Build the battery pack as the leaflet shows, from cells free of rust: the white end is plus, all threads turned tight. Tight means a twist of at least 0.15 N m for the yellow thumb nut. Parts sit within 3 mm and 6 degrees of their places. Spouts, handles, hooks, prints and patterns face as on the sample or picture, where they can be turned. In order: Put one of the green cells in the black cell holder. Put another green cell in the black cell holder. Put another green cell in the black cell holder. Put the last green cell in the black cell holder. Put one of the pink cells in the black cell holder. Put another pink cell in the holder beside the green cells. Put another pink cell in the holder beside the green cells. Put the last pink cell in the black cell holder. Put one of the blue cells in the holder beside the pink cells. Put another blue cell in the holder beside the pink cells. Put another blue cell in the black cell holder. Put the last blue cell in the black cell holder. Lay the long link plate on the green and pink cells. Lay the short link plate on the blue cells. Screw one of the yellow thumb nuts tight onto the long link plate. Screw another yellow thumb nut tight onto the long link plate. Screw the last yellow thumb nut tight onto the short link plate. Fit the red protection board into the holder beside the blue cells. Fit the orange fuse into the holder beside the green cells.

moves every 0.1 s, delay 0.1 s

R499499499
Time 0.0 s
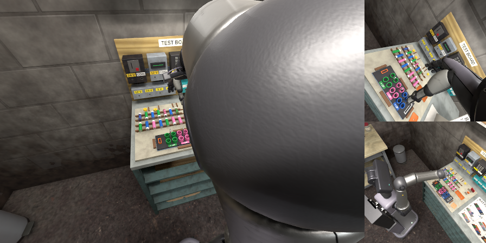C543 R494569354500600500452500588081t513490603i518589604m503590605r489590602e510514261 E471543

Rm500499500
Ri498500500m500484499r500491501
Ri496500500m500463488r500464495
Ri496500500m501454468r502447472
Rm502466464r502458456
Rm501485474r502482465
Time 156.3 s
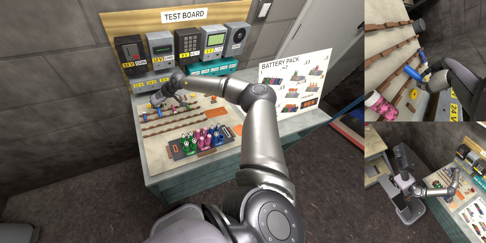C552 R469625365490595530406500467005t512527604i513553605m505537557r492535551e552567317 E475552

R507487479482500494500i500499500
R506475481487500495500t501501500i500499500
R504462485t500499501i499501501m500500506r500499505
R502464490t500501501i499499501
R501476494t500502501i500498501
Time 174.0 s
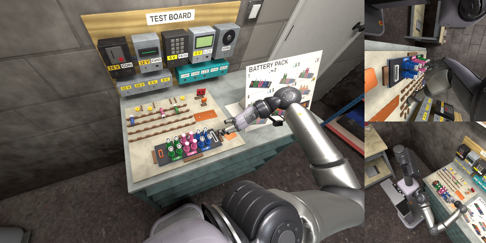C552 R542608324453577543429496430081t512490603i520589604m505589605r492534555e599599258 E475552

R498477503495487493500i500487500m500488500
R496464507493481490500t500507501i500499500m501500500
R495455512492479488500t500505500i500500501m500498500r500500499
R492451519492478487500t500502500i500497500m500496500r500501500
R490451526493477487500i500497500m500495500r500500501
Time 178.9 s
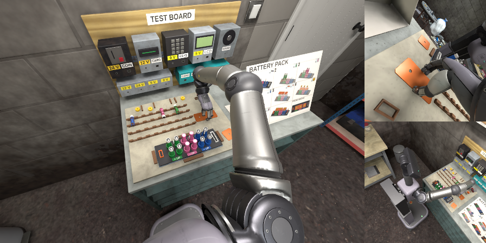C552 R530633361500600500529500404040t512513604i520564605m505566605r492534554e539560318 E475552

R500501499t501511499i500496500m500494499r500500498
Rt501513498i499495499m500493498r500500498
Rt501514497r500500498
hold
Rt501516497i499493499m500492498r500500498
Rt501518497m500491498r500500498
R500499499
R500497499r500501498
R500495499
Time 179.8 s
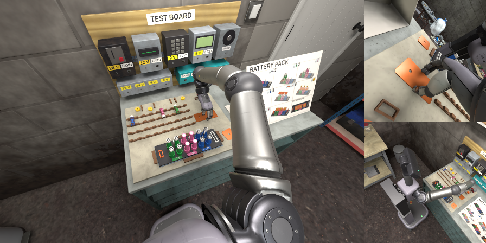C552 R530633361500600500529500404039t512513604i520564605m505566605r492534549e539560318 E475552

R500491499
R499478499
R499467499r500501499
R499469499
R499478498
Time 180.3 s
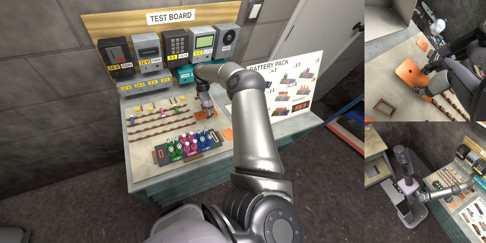C552 R530629361500600500529500404039t511514604i520564605m506566605r492535548e540558317 E475552

hold
hold
R500498499
hold
R499497498
R494490491
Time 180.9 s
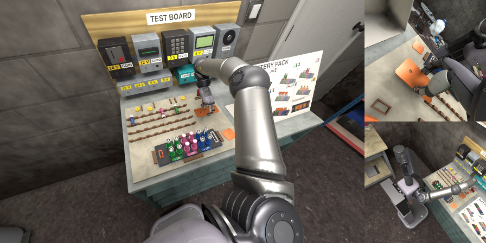C552 R530624361500600500529500404039t511514604i520564605m506566605r492536547e540555316 E475552

R488481481
R478474466
R469472453500500499500
R463474443
R460477438
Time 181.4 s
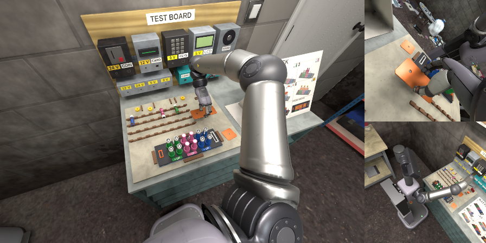C552 R523617351500600500529500404039t511514604i520564605m506566605r492536547e543547313 E475552

R459480436
R458482435499499500500
R458484435e504482485
R458487436e506491491
R464491444e505497496
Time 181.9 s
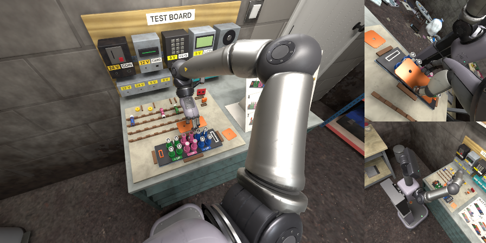C552 R508610327501600500530500405039t511514604i520564605m506566605r492536547e545535305 E475552

R471495455e503501500
R482498471e501502501
R489499484e501502502
hold
R498499497
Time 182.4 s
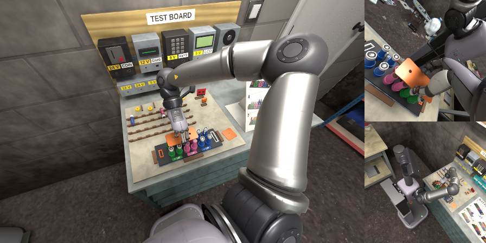C552 R499608314501600500530499405039t511514604i520564605m506566605r492536547e547534304 E475552

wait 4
R499499499
R498500499
hold
hold
R499499499
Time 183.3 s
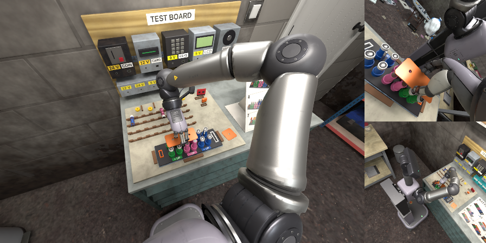C552 R498609313501600499530499405039t511514604i520564605m506566605r492536547e547535304 E475552

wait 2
R500502499
R501505499
R501509499
R501510499
R500511499
R500511499
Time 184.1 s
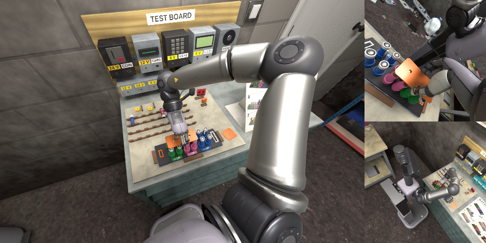C552 R499612313501600499530499405039t511514604i520564605m506566605r492536547e546536305 E475552

R499508499
hold
R499501499
hold
hold
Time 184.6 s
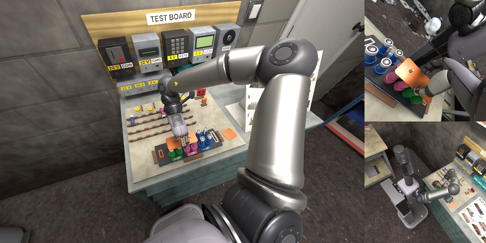C552 R499615314501600499530499405039t511514604i520564605m506566605r492536547e546537306 E475552

Rt502515497i500494499m499492498
Rt502506499i500500501m499498499r500499503
Rt501496500i500507500m500504500r500497506
Rt501492500i500508500m500506500r500497506
Rt500490500m500506500r500499505
R500500499t500494500r500501503
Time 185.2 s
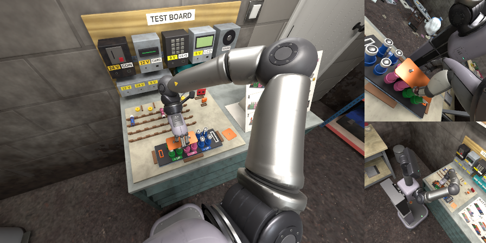C552 R499614314501600499530499405049t512509604i520571605m505571605r492533553e546537306 E475552

hold
Ri500501500
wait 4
R499493499
R499481499
R509474502501499500500
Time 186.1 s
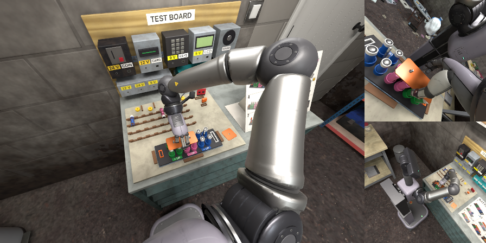C552 R499614313501600499530499405055t512505604i520573605m505573605r492534555e546537306 E475552

R528477509501497500500
R547488515500495500500
R560502520500494500500
R566512521500494499500
R567519522500494499500
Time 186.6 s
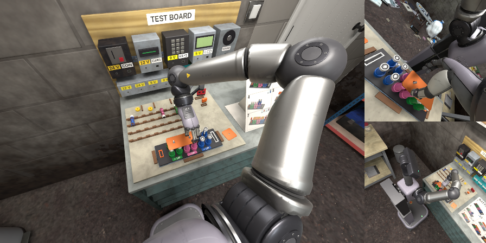C552 R510608318500600500534500406055t512505604i520573605m505573605r492534555e556536302 E475552

R567523521500494499500
R567525521500493499500
R567527522501493500500
R566529522501493500500
R560528520501494499500
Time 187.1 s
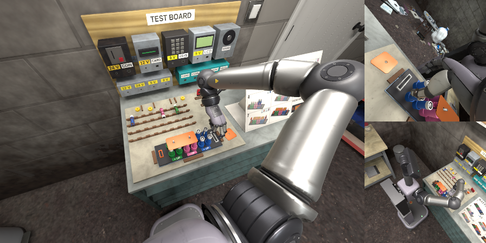C552 R536616326500600500541500409055t512505604i520573605m505573605r492534555e571544299 E475552

R550526516500494499500
R535519511500494499500
R520512506
hold
hold
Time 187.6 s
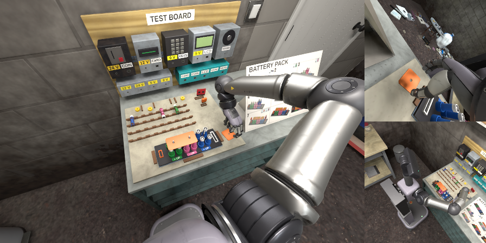C552 R554625332500600500548500412055t512505604i520573605m505573605r492534555e577551297 E475552

hold
hold
R500505499
R499512499
R499517499
R499519500
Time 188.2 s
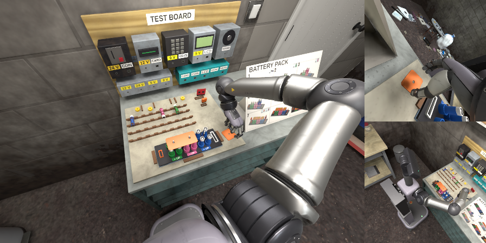C552 R555627332500600500549500413055t512505604i520573605m505573605r492534555e578551297 E475552

R499516500
R500512499
R499507499
hold
hold
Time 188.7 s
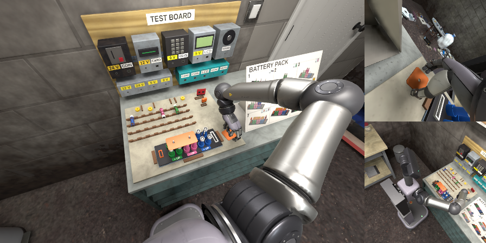C552 R555633332500600500549500413055t512505604i520573605m505573605r492534555e577553299 E475552

Rt500505500i500496500m500496500
Rt500513500i500488500m500488500
Ri500488500m500488500
Rt500503500i500500499m500500499
Rt501508499i500498499m500497499r500500498
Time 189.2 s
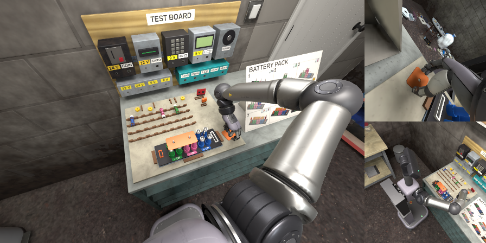C552 R555633332500600500549500413040t512513605i520565606m505566606r492534555e576553300 E475552

Rt501509499m500496499
Rt501510498i500496500m500494499r500500497
Rt501511498i500495500m500493499
Rt501512498r500500498
R500501500t501513498i499494500m500492499r500500498
Rt501515497i499494499r500500498
R500499500
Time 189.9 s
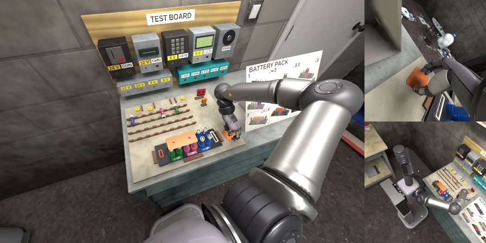C552 R555633332500600500549500413039t512514604i520565605m506567605r492534551e576553300 E475552

R500497500t502517497i499493499m500491498r500501498
R500495500
R499491499
R499479499r500501499
R499468498
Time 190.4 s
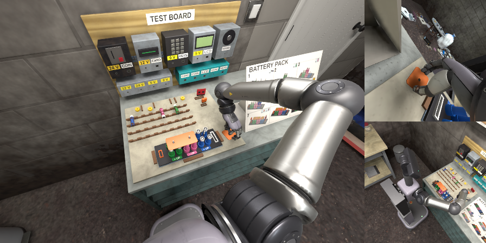C552 R555632332500600500549500413039t512514604i520565605m506567605r492535548e577553299 E475552

R499470499
hold
hold
hold
hold
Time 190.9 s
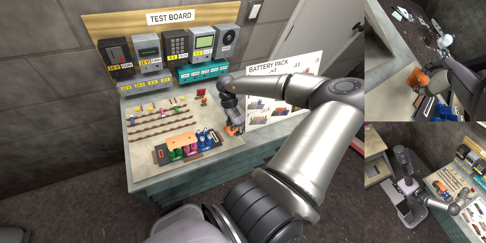C552 R555624332500600500549500413039t512514604i520565605m506567605r492536548e578550296 E475552

hold
R494489497500503500500
R486480495500505499500
R473472491500506499500
R461470487500507499500
R451472484500507499500
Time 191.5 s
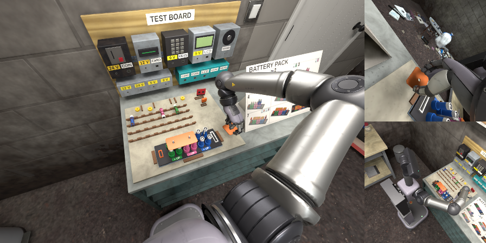C552 R552620331501600500546500411039t512514604i520565605m506567605r492536548e577548296 E475552

R446474482500508499500
R443478481500508499500
R443482481499508499500
R450488483499508499500
R460493486499507500500
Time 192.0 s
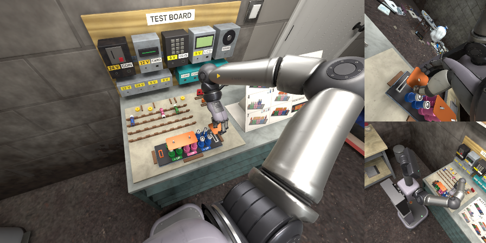C552 R530610325503600500536499407039t512514604i520565605m506567605r492536548e566539299 E475552

R474497491
hold
hold
R497499499500501500500
hold
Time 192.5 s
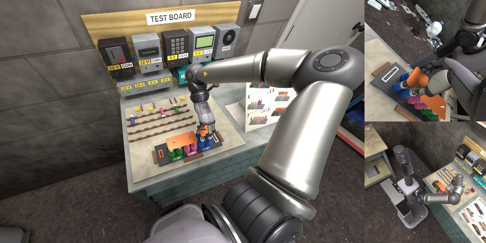C552 R522609322503600499531499405039t512514604i520565605m506567605r492536548e562538300 E475552

R499499499
hold
R500501499500500501500
R500503499500500502500
R500505499500500503500
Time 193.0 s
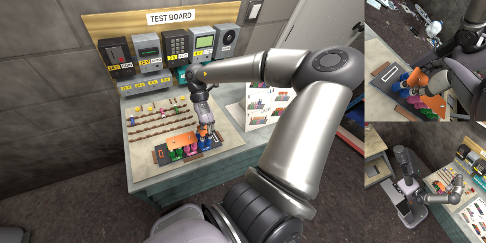C552 R522609322502600499530499405039t512514604i520565605m506567605r492536548e562538300 E475552

R500506499500500503500
R500508499
R499510499
R499511499
R499511499
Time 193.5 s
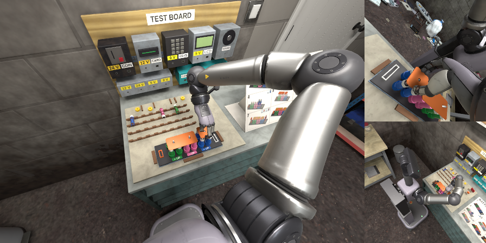C552 R522612322499600499530499405039t512514604i520565605m506567605r492536548e563539301 E475552

R500508499
hold
hold
R499500499
hold
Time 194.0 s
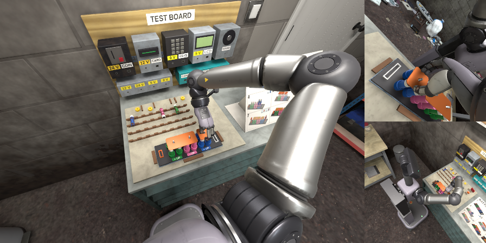C552 R522615322499600499530499405039t512514604i520565605m506567605r492536548e563540301 E475552

hold
Rt502515497i499494499m499492498
Rt501505499i500499500m499498499r500499503
Rt501495500i500506500m500504500r500499504
Rt501491500i500508500m500506500r500500506
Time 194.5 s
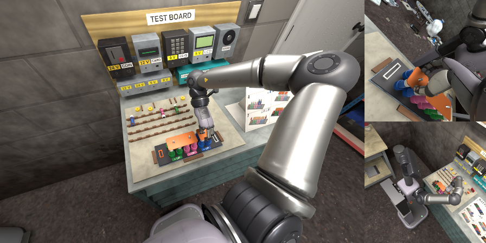C552 R522615322499600499530499405040t512514604i520566605m505568605r492535550e563540302 E475552

Rt500490500i500509500m500506500r500499505
Rt500495500i500504500m500503500
hold
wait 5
R499493499
R499481499
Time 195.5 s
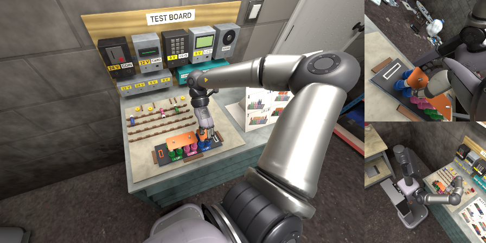C552 R522615322499600499530499405055t513506604i520574605m505573605r492534555e563540302 E475552

R499475499500488500500t500509500i500492500m500492500
R500480499500468500500t500513500i500488500m500488500
R500489499501448500500i500489500m500489500
R499496499500436500500t500503500i500499500m500498500
R499498500500431500500t500508499i500497500m500496499r500500499
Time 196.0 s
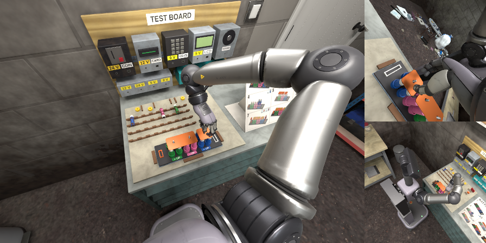C552 R522608322499600500560500420032t513517604i520562606m505562605r492534555e562537300 E475552

R499499500500429500500t500499500i500499500m500499500r499500500
R499498500500428500500t500505499i500494499m500495499
R499499499500428501500t500498500i500499500m500500501r500500501
R491499503500435500500t500505499i500497499m500498499r501500500
R478500511501448500500t500499500i500501500m500501500
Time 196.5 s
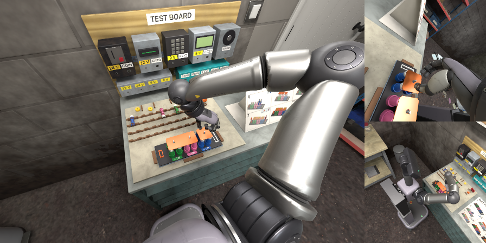C552 R522608322499600499600501509026t513520604i520559605m505559605r492534555e563535298 E475552

R465501519501461500500
R456503524500469500500t500497501
R452505527500473500500
R452507527500474500500
R452507527501475500500
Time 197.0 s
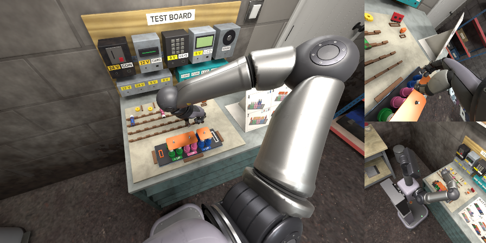C552 R509609330500600499587501550029t513519604i520560605m505560605r492534555e556534301 E475552

R452508527501475500500
R452508527501474501500
R452508527500474501500
R452508526500474501500
R452508526500474500500
